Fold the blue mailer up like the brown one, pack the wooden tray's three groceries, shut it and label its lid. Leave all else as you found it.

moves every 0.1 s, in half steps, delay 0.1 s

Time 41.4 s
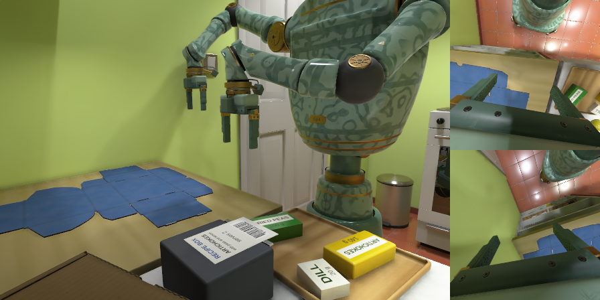C512 R470519537501600500554499416110e511419577 L509536432500600500554500416110e565497389

B506492495
B506493495
B505493495
B505493495
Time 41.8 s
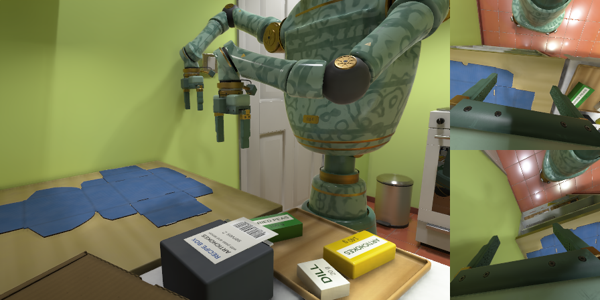C512 R467519541501600500553499415110e509419580 L504536435500600500553500415110e560497391

B505493496
B505494497
B504495497
B503496497
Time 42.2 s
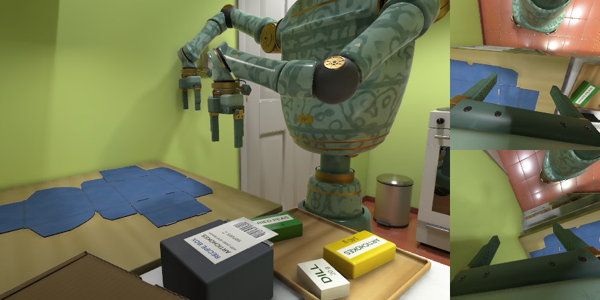C512 R465519543501600500552499415110e507419582 L501536437500600500552500414110e556497392

B502497498
B501498499
hold
hold
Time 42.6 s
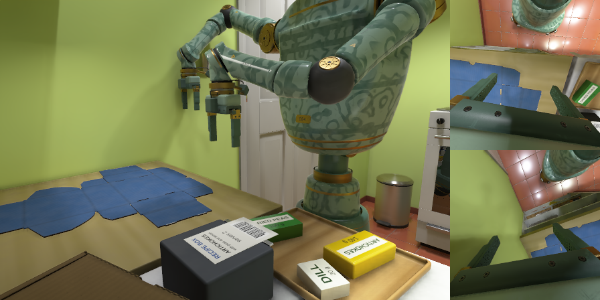C512 R464519544501600500552499414110e506419583 L500536438500600500551500414110e554497393

B501499499
hold
B502498498
B502497498
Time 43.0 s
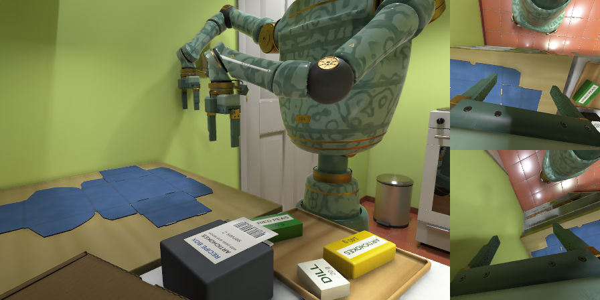C512 R464519545501600500552499414110e506419583 L499536439500600500551500414110e554497393

B503496498
B503496498
B503496498
B503496497
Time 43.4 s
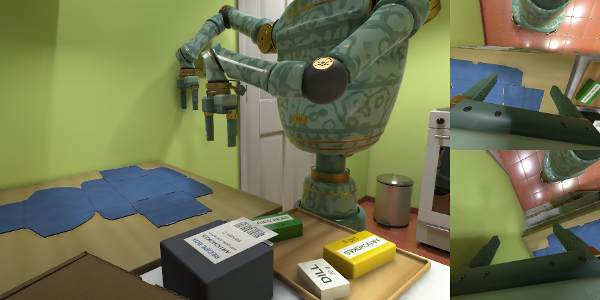C512 R462519546501600500551499414110e505419584 L497536440500600500551500414110e551497394

B503496497
B503497497
B502497498
B502497499
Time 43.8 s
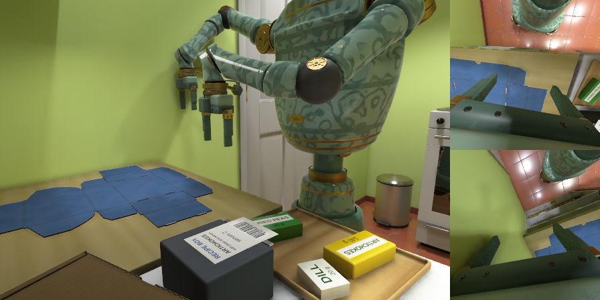C512 R461519548501600500550499414110e504419586 L495536441500600500550500413110e549497395

B501498499
hold
hold
hold
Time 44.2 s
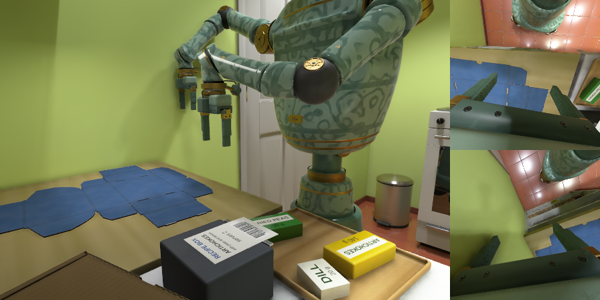C512 R461519548501600500550499414110e503419586 L494536442500600500550500413110e548497396

hold
hold
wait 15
B499507500
B498519500
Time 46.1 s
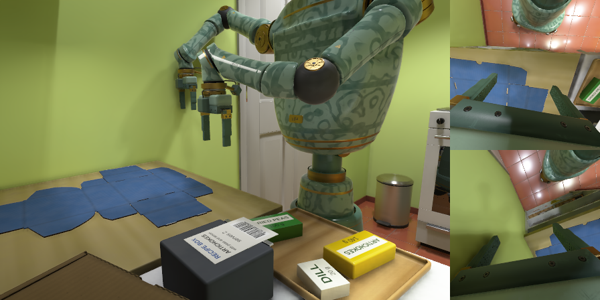C512 R461519548501600500550499413110e504419585 L494536441500600500550500413110e549497395

B497532500
B496536500
B496531500
B498516500
